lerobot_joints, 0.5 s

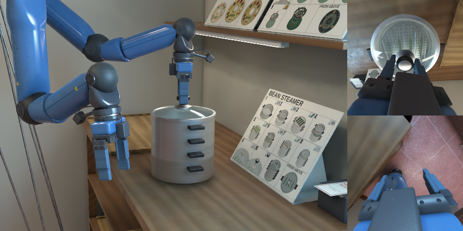R joints 60 -4 123 0 -108 -24, 251 -515 171, 9 -15 -98, -60 -80 7, 94. L joints -38 47 63 0 -110 -156, 551 -155 263, 0 0 -100, 25 97 0, 50. Torso joints 794. Base. Camera 39 -1585 559, 31 92 -23, 95 -32 1
{"right_j1.pos": 60.2, "right_j2.pos": -4.5, "right_j3.pos": 122.8, "right_j4.pos": -0.1, "right_j5.pos": -108.1, "right_j6.pos": -23.6, "right_grip.pos": 100, "left_j1.pos": -38.2, "left_j2.pos": 46.6, "left_j3.pos": 62.9, "left_j4.pos": 0.1, "left_j5.pos": -109.6, "left_j6.pos": -156.3, "left_grip.pos": 53, "t1.pos": 793.7, "forward.pos": 0.0, "left.pos": 0.0, "turn_left.pos": 0.0}

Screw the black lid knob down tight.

{"right_j1.pos": 60.2, "right_j2.pos": -4.5, "right_j3.pos": 122.7, "right_j4.pos": -0.1, "right_j5.pos": -108.1, "right_j6.pos": -23.6, "right_grip.pos": 100, "left_j1.pos": -38.3, "left_j2.pos": 46.9, "left_j3.pos": 62.2, "left_j4.pos": 0.1, "left_j5.pos": -109.1, "left_j6.pos": -93.2, "left_grip.pos": 53, "t1.pos": 793.7, "forward.pos": 0.0, "left.pos": 0.0, "turn_left.pos": 0.0}
